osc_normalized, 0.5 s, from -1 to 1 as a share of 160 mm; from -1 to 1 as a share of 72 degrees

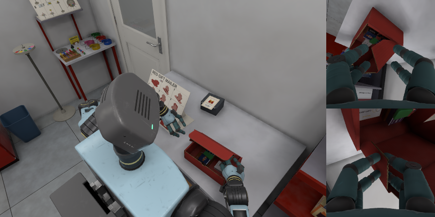R 447 -122 147, 76 48 -44, -30 86 42, 1, tips 18 -7 130, 19 10 131, -19 9 131, -19 -7 130. L 423 159 184, 25 -55 -80, 80 58 -15, 43, tips 18 30 131, 19 -29 131, -19 -29 131, -19 29 131. Base. Camera -68 -279 991, 47 54 -70, 69 -72 -8

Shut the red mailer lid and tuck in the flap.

[0.001, -0.002, -0.001, 0.000, 0.000, 0.000, 1.00, -0.011, 0.007, 0.000, 0.000, 0.000, 0.000, 0.000, -0.007, 0.000, 0.000, 0.000, 0.000, 0.116, -0.125, 0.267, 0.257, 0.121, -0.353, 0.22, 0.000, 0.000, 0.000, 0.000, 0.000, 0.000, 0.000, 0.000, 0.000, 0.000, 0.000, 0.000, 0.000, 0.000, 0.000]
